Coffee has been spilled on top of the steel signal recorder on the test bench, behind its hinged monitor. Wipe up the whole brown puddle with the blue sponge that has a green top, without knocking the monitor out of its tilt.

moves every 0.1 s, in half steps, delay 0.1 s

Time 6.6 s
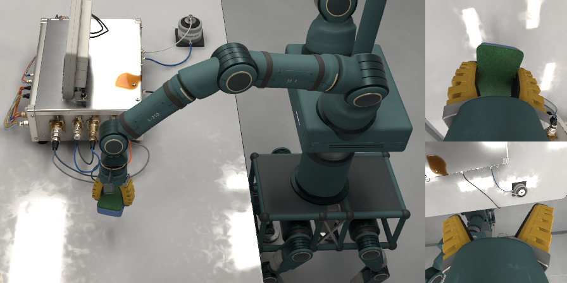C546 R478770706500600500492500600087e561706702 L457850537498599486402500521055e528758561

L502444549500524500500
L504438561500530500500e518440515
L503436571500534500500
L501444575500534500500
L504452580500536500500
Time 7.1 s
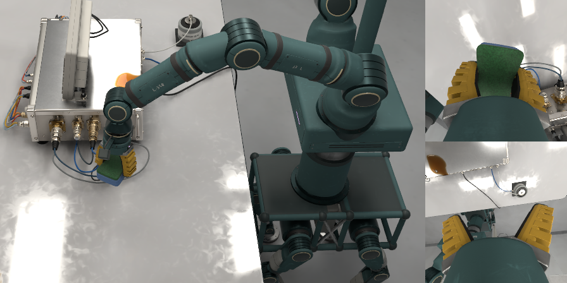C546 R478770706500600500492500600087e561706702 L457834553493599487411500546055e532743565

L504464584501536498500
L502474590501536498500
L502486590500534500500
L502492596500536500500
L504498597500536500500
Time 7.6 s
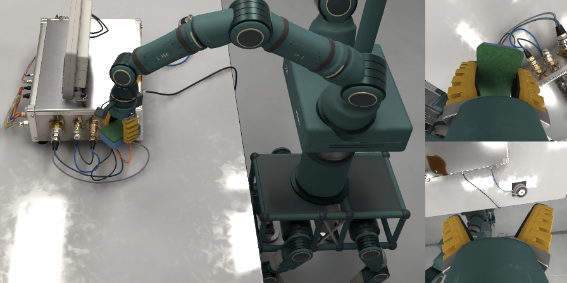C546 R478770706500600500492500600087e561706702 L458827577490599490432500573055e535734574

L506500597501534498500
L505500599501534498500
L503500601502536501500
L504502599502536501500
L504504591500534500500
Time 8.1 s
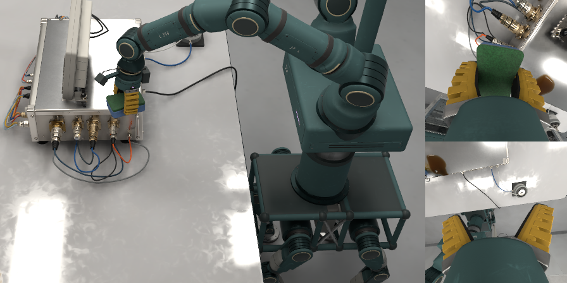C546 R478770706500600500492500600087e561706702 L459827605487599495461500592055e534734584

L504516580500534500500
L502530566500530500500
L501536545500524500500
L502538526502518501500
L500536511502510501500
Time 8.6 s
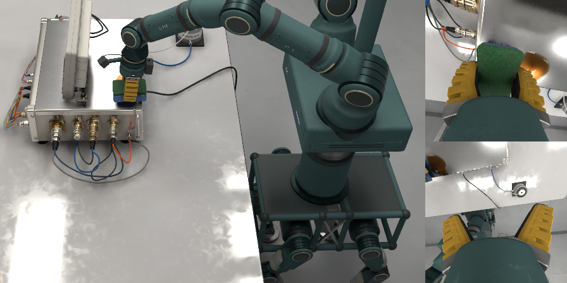C546 R478770706500600500492500600087e561706702 L460833623487599498488500599055e532739593

L499528502
L500514500
hold
hold
L500504513
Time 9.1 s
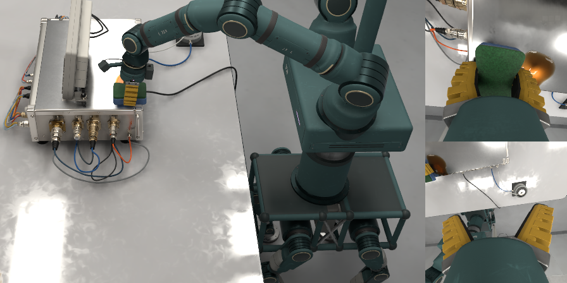C546 R478770706500600500492500600087e561706702 L460837624486599499491500600054e530743594

L499504527
L498504542
L497504550
L498504554
L496504554
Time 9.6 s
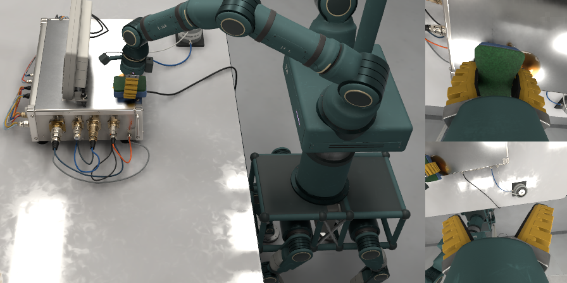C546 R478770706500600500492500600087e561706702 L459837633486599499491500600054e530745599

L496504554
L498504554
L499502552
L496504554
L490504545
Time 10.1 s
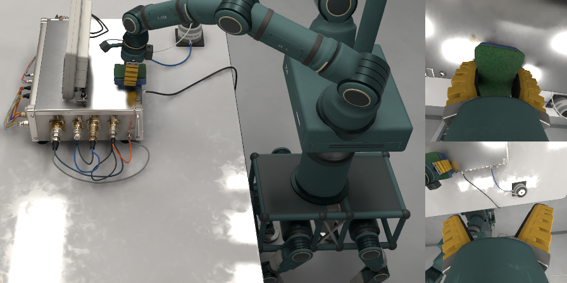C546 R478770706500600500492500600087e561706702 L458837647486599499491500600054e530751608

L482504538
L478504520
L477504498
L480504474
L484504454
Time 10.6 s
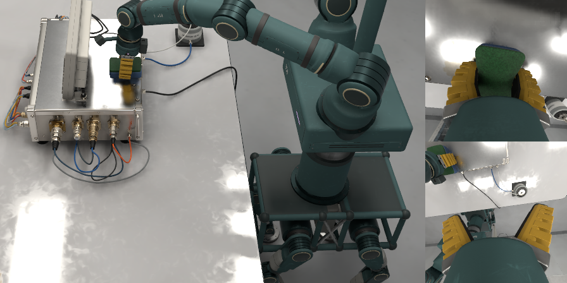C546 R478770706500600500492500600087e561706702 L454838652486599499491500600054e529760613

L495504441
L502504435e496470452
R500500500 L504502434e495472447
L507502432e497472454
L507492432498496499500
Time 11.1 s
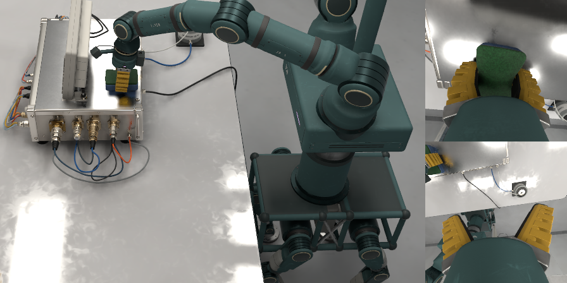C546 R478770706500600500492500600087e561706702 L453837637486599499491499600054e528754603

L509480433498492499500
L510464434500486500500
L513452433500482500500
L514460431501478498500
L512472428501476498500
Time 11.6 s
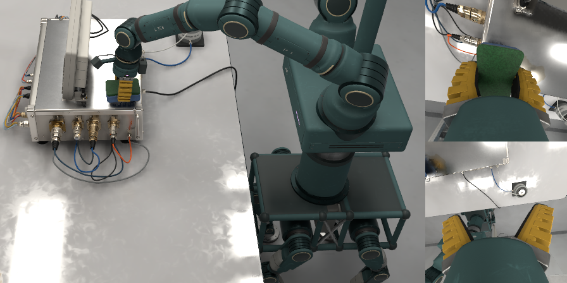C546 R478770706500600500492500600087e561707702 L456829618486599497479500598055e531742592

L508486441500482500500
L504492463500488500500
L504496482
L502498494498498499500
hold
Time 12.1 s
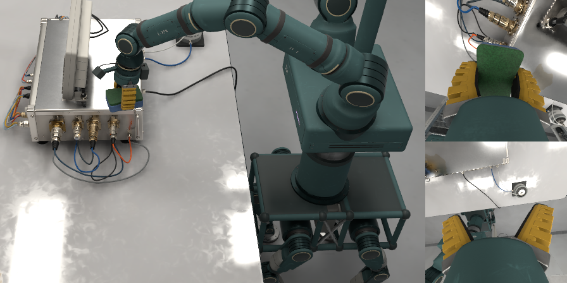C546 R478770706500600500492500600087e561707702 L458826607487599496467499594055e534736585

hold
L500502487500496500500
L499502472500490500500
L498502453500482500500
L497502435500474500500
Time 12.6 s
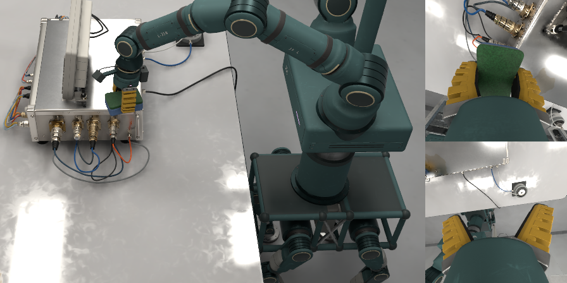C546 R478770706500600500492500600087e561707702 L458826603487599495462500592055e534735585

L499504419500468500500
L499504411500466500500
L498506408500466500500
L498506410500466500500
L498512410500464500500
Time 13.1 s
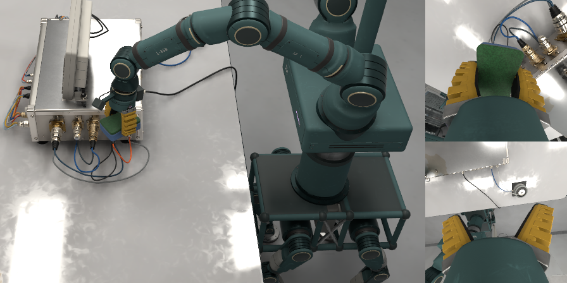C546 R478770706500600500492500600087e561706702 L457828579489599491435500576055e534735577

L497518416500464500500
L499528417500464500500
L499534423500466500500
L498542427500466500500
L498548432498466499500
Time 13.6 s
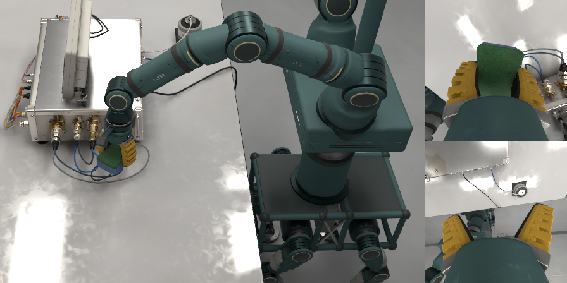C546 R478770706500600500492500600087e561706702 L457835557493599488414500550055e532741569

L500558434498464499500
L499562436499464502500
L498564440499466502500
L500568441500466500500
L499572449500466500500
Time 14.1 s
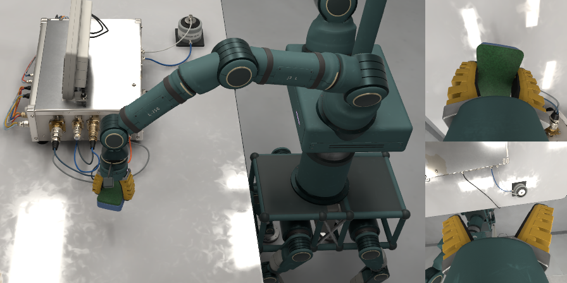C546 R478770706500600500492500600087e561706702 L456851539498599486402500518055e528756563

L499572460499468502500
L500566475499474502500
L500560487500478500500
L499548497500488500500
L500534500
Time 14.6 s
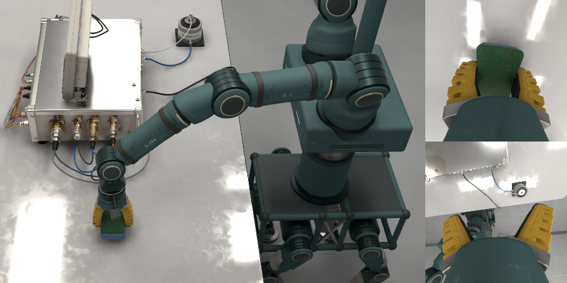C546 R478770706500600500492500600087e561706702 L456869531502599486400501493055e525776559

L500514500
hold
hold
hold
L500500500500500500533
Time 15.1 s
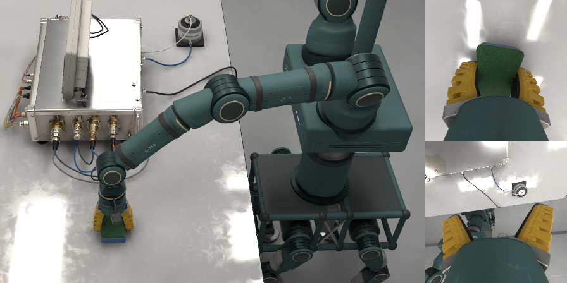C546 R478770706500600500492500600087e561706702 L456872531501599486400500493055e525780559

hold
hold
hold
hold
hold
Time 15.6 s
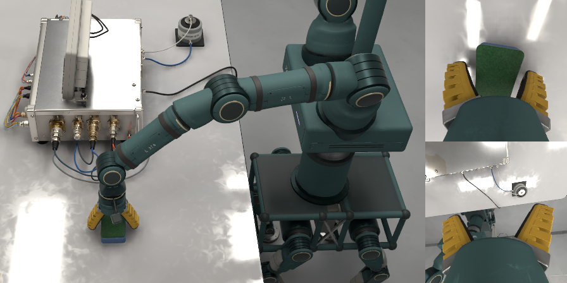C546 R478770706500600500492500600087e561707702 L456872531501599486400500493086e525780559

hold
hold
L500494500
L500480500
L499456502
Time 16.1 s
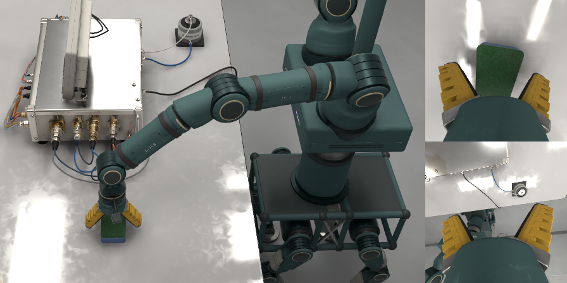C546 R478770706500600500492500600087e561707702 L456871531501599486400500493087e525780559

L501432503
L509418505e510420497
L518408508
L524408515
L531418519
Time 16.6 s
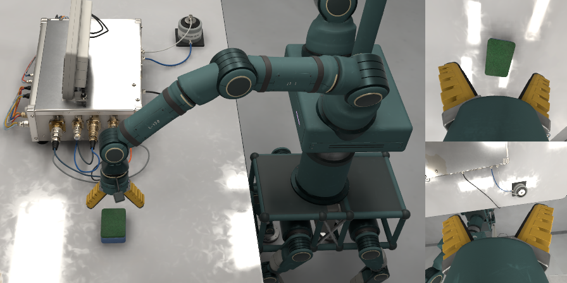C546 R478770706500600500492500600087e561706702 L459851533500599486400499493087e527761559

L530436517
L521458512
L513476507
hold
hold
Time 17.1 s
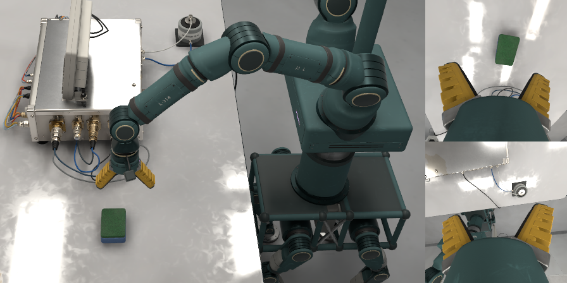C546 R478770706500600500492500600087e561706702 L465837536501599486400500493087e533743562

hold
hold
hold
hold
hold
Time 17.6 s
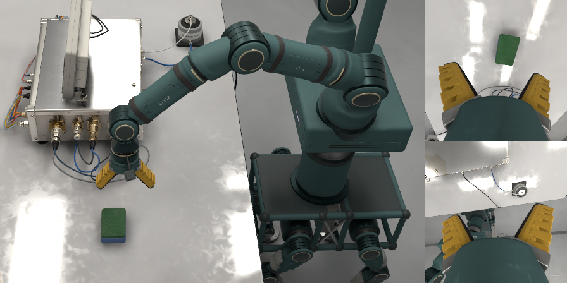C546 R478770706500600500492500600087e561706702 L465838536501599486400500493087e533743562

hold
hold
hold
hold
hold
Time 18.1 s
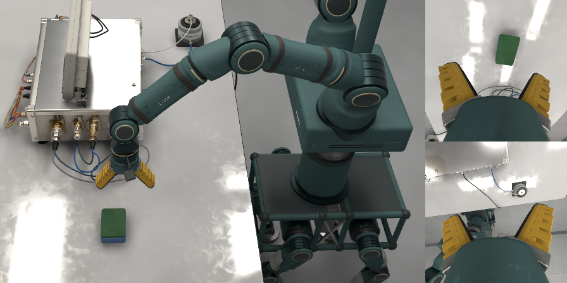C546 R478770706500600500492500600087e561706702 L465838536501599486400500493087e533743562

hold
hold
hold
hold
hold
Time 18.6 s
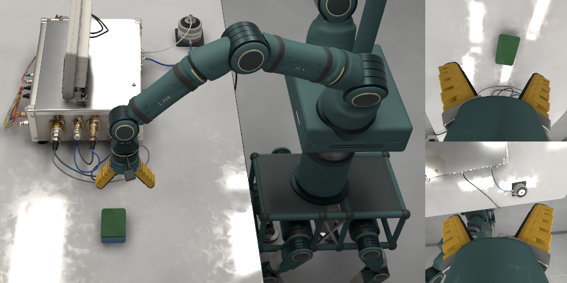C546 R478770706500600500492500600087e561706702 L465838536501599486400500493087e533743562

done
